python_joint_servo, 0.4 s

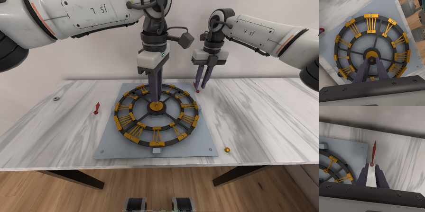R joints 101 23 -94 55 -82 96 31, 599 -205 40, 0 0 -100, 2 -100 0, 23. L joints 109 12 -91 80 -71 96 138, 461 11 92, 0 0 -100, -93 36 0, 28. Torso joints 204. Base. Head 0 46. Camera 151 0 354, 70 0 -72, 0 -100 0
right.servo_j([1.763, 0.410, -1.635, 0.967, -1.430, 1.683, 0.537])
right.gripper.move(0.023)
left.servo_j([1.911, 0.202, -1.582, 1.398, -1.248, 1.682, 2.415])
left.gripper.move(0.028)
torso.move(0.204)
base.move(0.000, 0.000, 0.000)
head.move(-0.001, 0.800)

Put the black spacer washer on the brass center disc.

left.servo_j([1.905, 0.203, -1.585, 1.404, -1.252, 1.675, 2.418])
left.gripper.move(0.016)
head.move(-0.002, 0.800)
